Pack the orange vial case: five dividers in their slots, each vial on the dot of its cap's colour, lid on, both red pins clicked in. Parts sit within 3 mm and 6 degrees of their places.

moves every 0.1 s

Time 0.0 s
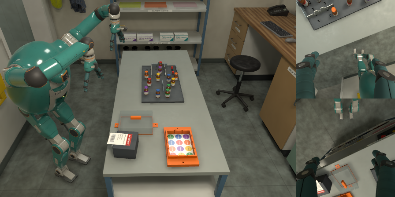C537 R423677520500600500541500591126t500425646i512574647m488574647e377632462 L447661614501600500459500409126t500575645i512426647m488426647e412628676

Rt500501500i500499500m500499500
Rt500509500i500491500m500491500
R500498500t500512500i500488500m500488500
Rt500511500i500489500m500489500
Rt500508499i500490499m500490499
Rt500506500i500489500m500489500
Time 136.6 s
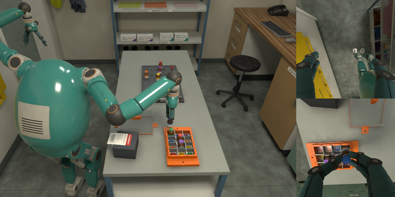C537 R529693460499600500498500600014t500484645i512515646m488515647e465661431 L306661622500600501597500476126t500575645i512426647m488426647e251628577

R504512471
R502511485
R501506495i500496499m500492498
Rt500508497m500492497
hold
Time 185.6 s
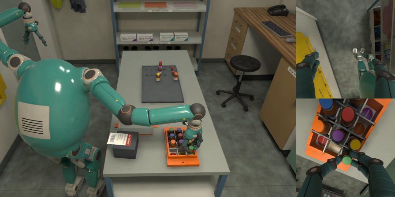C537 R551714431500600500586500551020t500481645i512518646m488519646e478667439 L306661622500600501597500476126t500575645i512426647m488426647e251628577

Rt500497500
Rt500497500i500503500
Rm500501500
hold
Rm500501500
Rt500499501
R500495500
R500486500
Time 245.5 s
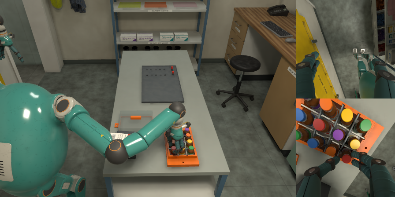C537 R531713432501600500551500414027t500477645i512522646m488522647e471668388 L292661565500600501596500473126t500575645i512426647m488426647e236629521

R500492500
R499482501
R492474509500499500500
R485472516500497500500
R485481517500491500500
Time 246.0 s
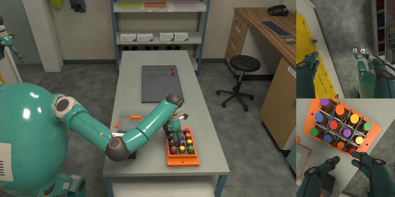C537 R527702436501600500554500416027t500477645i512522646m488522647e472665389 L292661565500600501596500473126t500575645i512426647m488426647e236629521

R489492513500485500500
R491498512500482500500
R491499512500482500500
R490499511500482500500e499492499
R490499511500481500500e498486498
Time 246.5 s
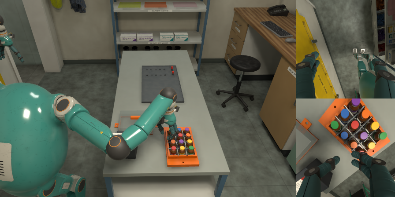C537 R521701443501600500578499438027t500477645i512522646m488522647e472663389 L292661565500600501596500473126t500575645i512426647m488426647e236629521

R490499511500481500500e499490499
R491500511500482499500
R490501511500482500500
R490500511500482500500
R491500511500482500500
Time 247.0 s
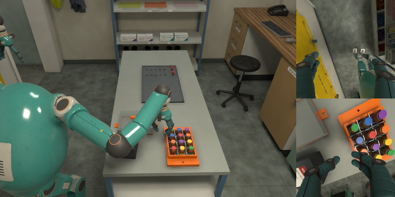C537 R516701449502600500595499468027t500477645i512522646m488522647e472661390 L292661565500600501596500473126t500575645i512426647m488426647e235629521

R491500512500482500500
R490500512500482500500
R490500511500482500500
R491500511500482500500
R490500511500482500500
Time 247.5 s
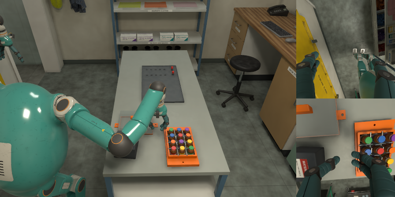C537 R511701454502600501600498498027t500477645i512522646m488522647e474662392 L292661565500600501596500473126t500575645i512426647m488426647e235629521

R490500511500482500500
R490500511500482500500
R491500511500482500500
R491500512500481500500
R490500512500481500500
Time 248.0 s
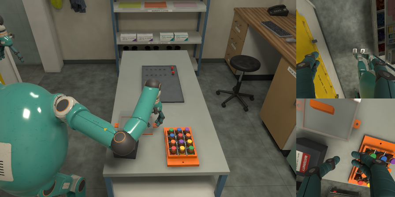C537 R506701461501600501593498536027t500477645i512522646m488522647e476662394 L292661565500600501596500473126t500575645i512426647m488426647e235629521

R490500511500482500500
R490500511501482500500
R491500511501482500500e503497505
R491500511500482500500
R490500511500482499500
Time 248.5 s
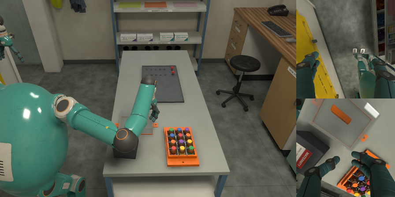C537 R500701467501600502576498565027t500477645i512522646m488522647e478661397 L292661565500600501596500473126t500575645i512426647m488426647e236629521

R490500512500482499500
R491501511500482500500
R491500511500482500500
R490500511500482500500
R490500512500482500500
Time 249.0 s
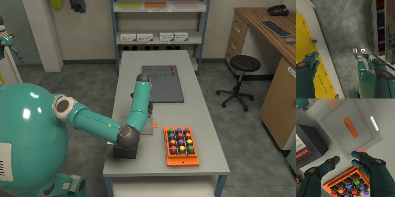C537 R495701473501600502550498587027t500477645i512522646m488522647e480661400 L292661565500600501596500473126t500575645i512426647m488426647e236629521

R490500512500482500500
R490500511500482500500
R490501511500482500500
R491501511500482500500
R491501511500482500500
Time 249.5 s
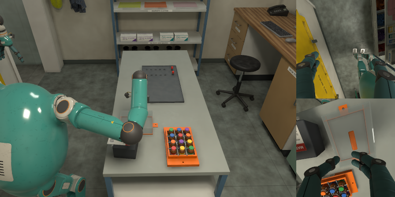C537 R490701479501600502518498598027t500477645i512522646m488522647e483660405 L292661565500600501596500473126t500575645i512426647m488426647e236629521

R489501513500482500500
R488503514500484500500
R487506515500491500500e505492512
R487509515e504490510
R492506510e503495507
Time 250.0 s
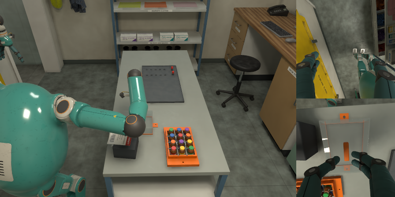C537 R483704487500600502500498600027t500477645i512522646m488522647e486657411 L292661565500600501596500473126t500575645i512426647m488426647e236629521

R497502503e501500502
R500500500501500500500
hold
R500501500
R498510499
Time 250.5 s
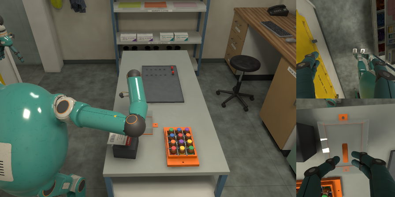C537 R483705487500600503500497600027t500477645i512522646m488522647e486657412 L292661565500600501596500473126t500575645i512426647m488426647e236629521

R497519499
R498519499
R499515500
R500508500
R500503500
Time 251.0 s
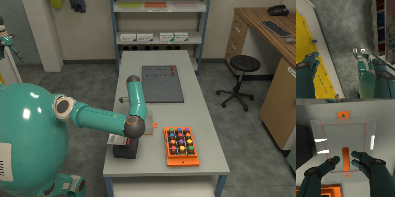C537 R482712487500600503500497600027t500477645i512522646m488522647e486658411 L292661565500600501596500473126t500575645i512426647m488426647e236629521

hold
hold
Rt500504500i500496500m500496500
Rt500505500i500495500m500495500
Rt500505500m500495500
Rt500505500i500495500m500495500
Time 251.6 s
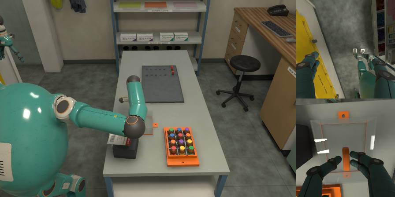C537 R482713487500600503500497600019t500482645i512518646m488518647e486658411 L292661565500600501596500473126t500575645i512426647m488426647e236629521

Rt500505500i500495500m500495500
Rt500505500i500495500m500495500
Rt500501500i500499500m500499500
Rt500508497i500495498m500494498
Rt500515493i500489495m500488495
Rt500521489i500484493m500484493
hold
Rt500520490i500484494m500484493
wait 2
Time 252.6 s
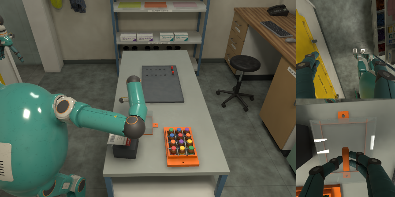C537 R482713487500600503500497600010t500487645i512514646m488514646e486658410 L292661565500600501596500473126t500575645i512426647m488426647e236629521

R500492500
R500484500
R500474500
R500465500
R500459500
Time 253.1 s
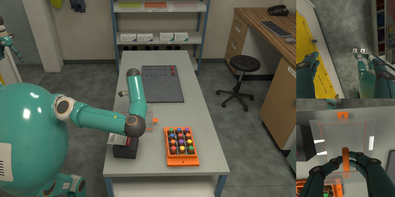C537 R482700487500600503500497600010t500487645i512514646m488514646e486658412 L292661565500600501596500473126t500575645i512426647m488426647e236629521

R500460500e503493508
R500467500e502491507
R500477500
R500489500
R500496500
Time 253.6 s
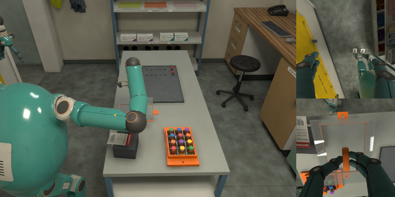C537 R482688487500600503500497600010t500487645i512514646m488514646e487655415 L292661565500600501596500473126t500575645i512426647m488426647e236629521

hold
hold
B501499500
B502497500
B502495500
hold
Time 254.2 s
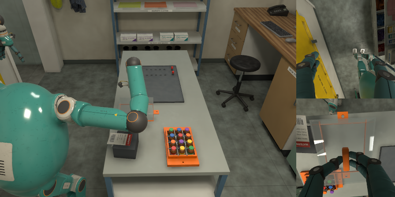C537 R484688487500600503500497600010t500487645i512514646m488514646e488655415 L293661565500600501596500473126t500575645i512426647m488426647e237629521

hold
hold
hold
hold
hold
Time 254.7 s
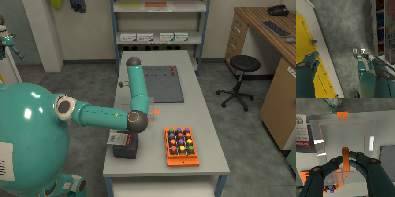C537 R484688487500600503500497600010t500487645i512514646m488514646e488655415 L293661565500600501596500473126t500575645i512426647m488426647e237629521

hold
hold
R505499497500504500500e498497495
R511499493500508500500e495494489
R516499488500513500500
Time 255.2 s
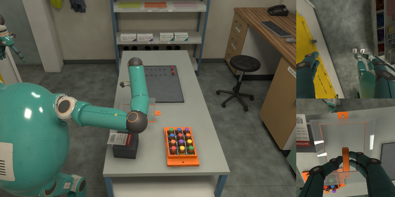C537 R485688486500600503504497600010t500487645i512514646m488514646e487653413 L293661565500600501596500473126t500575645i512426647m488426647e237629521

R520500485500516500500
R523499484500518501500
R523500484500518501500
R522499484500518500500
R522499484500518500500
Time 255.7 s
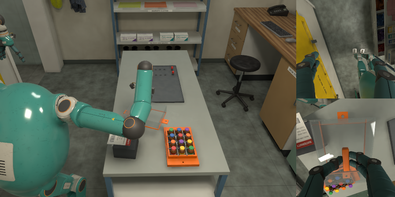C537 R498688477500600503537497593010t500487645i512514646m488514646e485656407 L293661565500600501596500473126t500575645i512426647m488426647e237629521

R523499485500518500500
R523500485499518500500
R523499484499518500500
R523499484500518500500
R522499484500518500500e496497494
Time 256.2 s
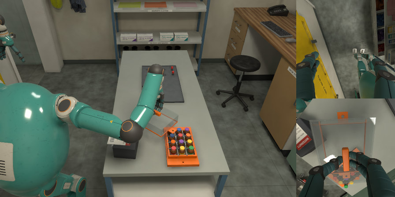C537 R509688469500600502563498577010t500487645i512514646m488514646e483657403 L293661565500600501596500473126t500575645i512426647m488426647e237629521

R522500484500518500500t500519491i500483493
R522499485500518500500
R523499485500517500500
R523499484500517501500
R523499484500518500500
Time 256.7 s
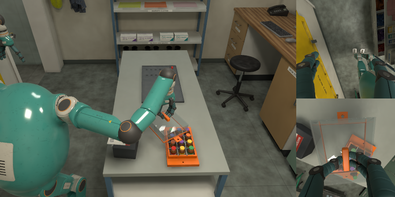C537 R521688461500600502585499553010t500487645i512514646m488514646e482656402 L293661565500600501596500473126t500575645i512426647m488426647e237629521

R522499485500518500500
R522500485499518500500
R522500484499518500500
R522500485500518500500
R522502485500518500500e502494504
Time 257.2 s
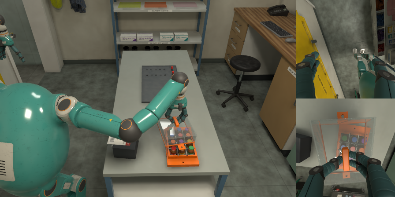C537 R535688452500600502598500517010t500487645i512514646m488514646e483654403 L293661565500600501596500473126t500575645i512426647m488426647e237629521

R521504486500516500500
R515510490500510500500
R509515494500504500500
R504511498
hold
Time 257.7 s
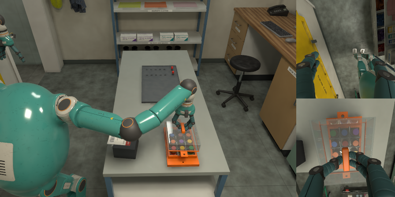C537 R542693447500600502600500501010t500487645i512514646m488514646e483654404 L293661565500600501596500473126t500575645i512426647m488426647e237629521

hold
hold
R500507500500500499500
R500515500
R500518500501501498500
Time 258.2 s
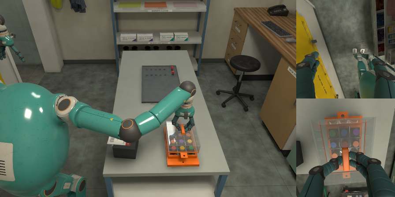C537 R542697447501600502600499501010t500487645i512514646m488514646e483656403 L293661565500600501596500473126t500575645i512426647m488426647e237629521

R500516500
R499509500
hold
hold
R500499500
R500501500
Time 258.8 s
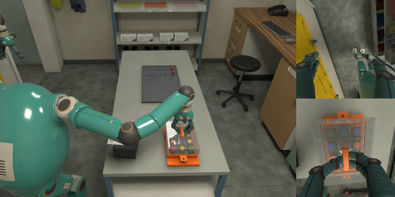C537 R542701447502600502600498501010t500487645i512514646m488514646e482658401 L293661565500600501596500473126t500575645i512426647m488426647e237629521

R500504501
R500505501500499499500
R499503501
R498501501500500500500
R499502501
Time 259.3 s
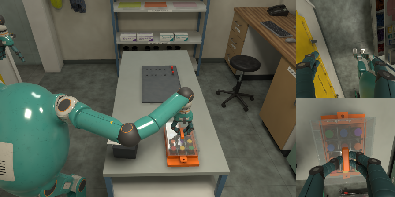C537 R542703447503600503600497501010t500487645i512514646m488514646e482659401 L293661565500600501596500473126t500575645i512426647m488426647e237629521

R499503501
R499504501499500499500
R499505500499500498500
R499505500499500498500
R500505500499500499500
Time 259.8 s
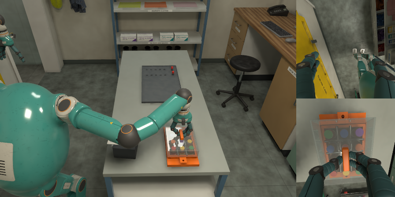C537 R541706448505600501600495501010t500487645i512514646m488514646e481659400 L293661565500600501596500473126t500575645i512426647m488426647e237629521

R500505500499500499500
R500505500
R500505500
hold
R500502500
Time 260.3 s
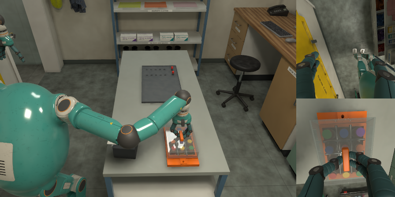C537 R541708448506600500600494501010t500487645i512514646m488514646e481660400 L293661565500600501596500473126t500575645i512426647m488426647e237629521

hold
hold
R500500500
hold
hold
hold
R500499500
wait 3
R500500500t500515493i500486494m500487495
R500501500t500506498i500495498m500495498
R500502500t500499500i500501500m500501500
R500503500t500498500i500502500m500502500
Rt500497500i500503500m500503500
Rt500495500i500504500m500504500
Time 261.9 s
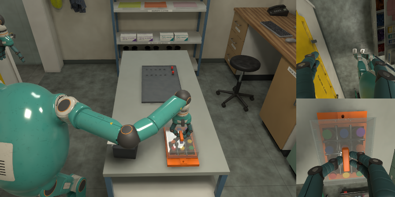C537 R541708448506600500600494501014t500485644i512516647m488517647e481660400 L293661565500600501596500473126t500575645i512426647m488426647e237629521

Rt500493501i500504500m500504500
Rt500492502
Rt500491502
Rt500491502
R499501500t500491503
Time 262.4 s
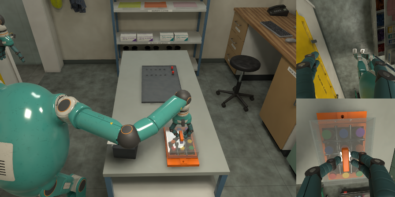C537 R541708448506600501600494501022t500481644i512520647m488520647e481660400 L293661565500600501596500473126t500575645i512426647m488426647e237629521

R499495499t500492503
R499487499t500493502
R500481500t500499500
R500478500t500504499
R500485500
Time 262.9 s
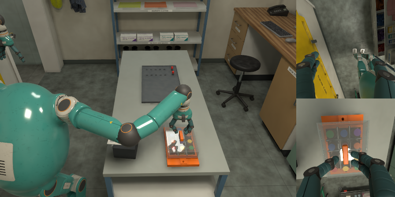C537 R541700448506600501600494501027t500476646i512520647m488520647e482658401 L293661565500600501596500473126t500575645i512426647m488426647e237629521

Rt500504499
hold
hold
B502500500
B507501500
R500500501 B515502500
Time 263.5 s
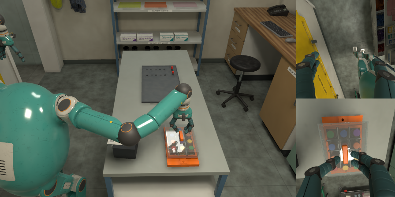C537 R541700448506600501600494501025t500478645i512520647m488520647e482658402 L293661565500600501596500473126t500575645i512426647m488426647e237629522

B523504500
B532505500
B540506499
B546506499
B552507500
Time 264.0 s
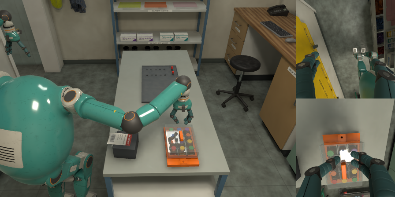C537 R543700466506600501600494501025t500478645i512520647m488520647e484658420 L296661584500600501596500473126t500575645i512426647m488426647e240629541

B558509500
B562509499
B566510499
B569510500
B570510500
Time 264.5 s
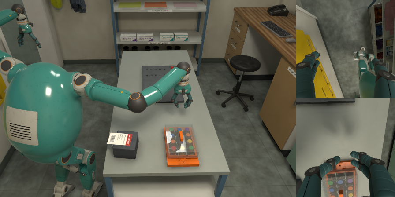C537 R548700500506600501600494501025t500478645i512520647m488520647e488658454 L300661618500600501596500473126t500575645i512426647m488426647e244629575

B571510499
B570510499
B569510499
B566510499
B562509500
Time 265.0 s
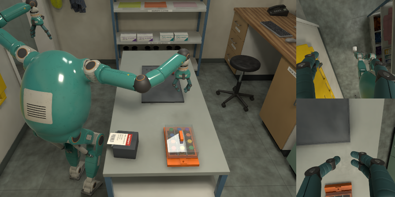C537 R553700538506600500600494501025t500478645i512520647m488520647e493658491 L305661656500600501596500473126t500575645i512426647m488426647e249629613

B558509500
B553508500
B547507499
B539505499
B532504500
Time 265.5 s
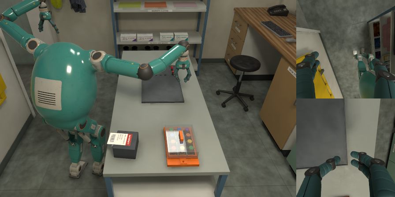C537 R556700563506600500600494501025t500478645i512520647m488520647e496658518 L309661682500600501596500472126t500575645i512426647m488426647e253629640

B524504500
B516503500
B508501500
hold
hold
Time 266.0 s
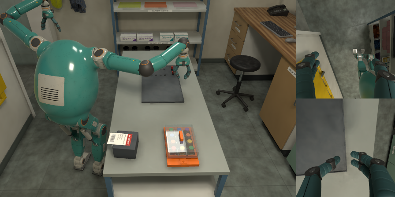C537 R557700573506600500600494501025t500478645i512520647m488520647e497658526 L310661691500600501596500472126t500575645i512426647m488426647e254629648

hold
hold
hold
hold
hold
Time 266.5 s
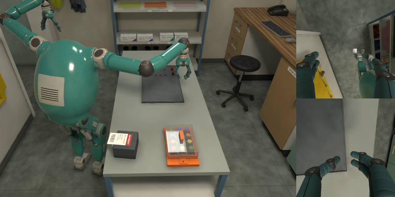C537 R557700572506600500600494501025t500478645i512520647m488520647e497658526 L310661691500600501596500472126t500575645i512426647m488426647e254629648

R498500511
R496500523501500500500
R495499537
R494499545501500499500
R493499550
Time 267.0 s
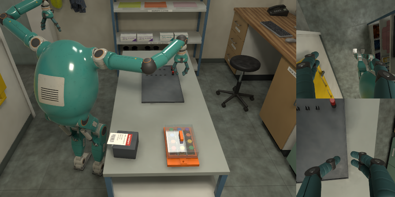C537 R556699584506600501600494501025t500478645i512520647m488520647e501656532 L310661691500600501596500472126t500575645i512426647m488426647e254629648

R492500551502500499500
R492499551e510487529
R493499550502499500500e509484532
R493500551502499500500
R492500551502500499500
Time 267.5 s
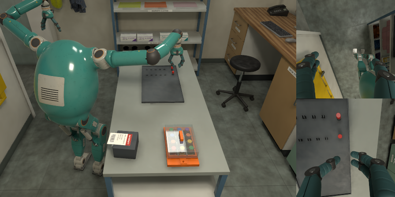C537 R551699614507600504600493501025t500478645i512520647m488520647e506650549 L310661691500600501596500472126t500575645i512426647m488426647e254629648

R492500551502500499500
R493504549502500499500
R493513546
R494522540
R496525525501500500500
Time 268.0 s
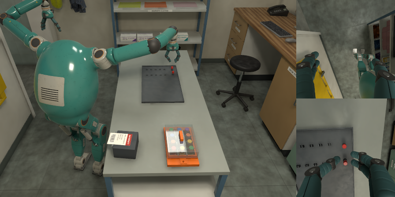C537 R547705639508599506600491501025t500478645i512520647m488520647e507641570 L310661691500600501596500472126t500575645i512426647m488426647e254629648

R499522510
R500514501
hold
hold
hold
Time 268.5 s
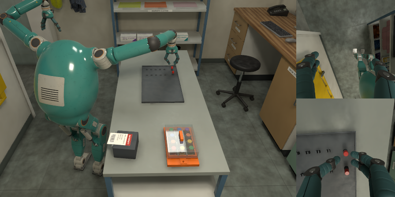C537 R547711642509599507600491501025t500478645i512520647m488520647e507641573 L310661691500600501596500472126t500575645i512426647m488426647e254629648

R500507501501499500500
R501514502
R501517501
R500515501
R500513500
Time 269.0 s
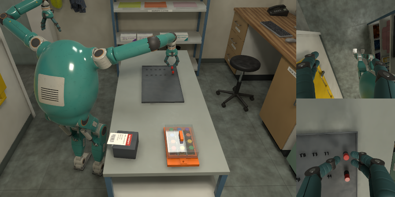C537 R547717642508599507600491502025t500478645i512520647m488520647e507641574 L310661691500600501596500472126t500575645i512426647m488426647e254629648

R500510500
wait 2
R500500500
hold
Rt500504500i500496500m500496500
Ri500495500m500495500
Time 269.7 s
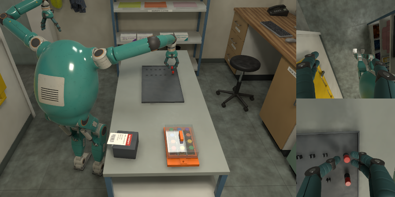C537 R547720642508599508600491502023t500479645i512520647m488520647e507642575 L310661691500600501596500472126t500575645i512426647m488426647e254629648

Rt500504500i500495500m500495500
Rt500504500i500495500m500495500
Rt500504500i500495500m500495500
Rt500504500i500495500m500495500
Rt500504500i500495500m500495500
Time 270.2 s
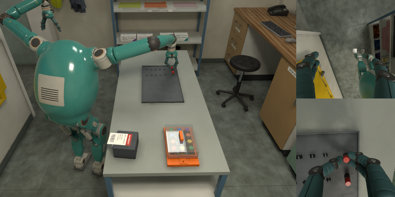C537 R547720642508599508600491502010t500485645i512512647m488513647e507642575 L310661691500600501596500472126t500575645i512426647m488426647e254629648

Rt500499500i500495500m500499500
Rt500499500i500494500
Rt500504499i500498499m500496499
Rt500510496i500496497m500492497
Rt500513495i500494496m500490496
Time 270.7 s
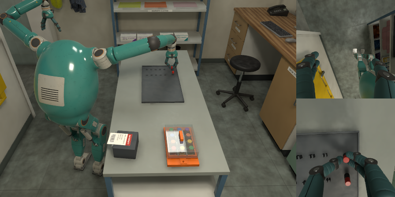C537 R547720642508599508600491502006t500487645i512509647m488511647e507642575 L310661691500600501596500472126t500575645i512426647m488426647e254629648

hold
Rt500510496
Rm500490496
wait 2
R500494500
R500486500
